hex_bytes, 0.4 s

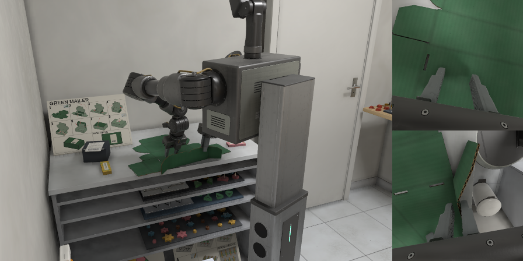R 33 664 1555, -21 97 -12, 52 0 -85, 13. L -134 695 1566, -24 89 38, 85 0 52, 44. Base. Camera 728, 0 34 94, 100 1 0

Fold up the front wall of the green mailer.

8017FE809800800800E08800800800800800800997800800800
